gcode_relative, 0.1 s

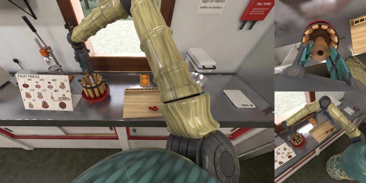R 893 -204 292, 0 -1 -100, -95 -30 0, 51. Base. Head -40 45. Camera 113 -53 752, 54 -45 -71, -64 -77 0

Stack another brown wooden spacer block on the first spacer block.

G91 G1 X-0.3 Y0.2 Z-9.8 A0.0 B0.0 C0.0 S41.2
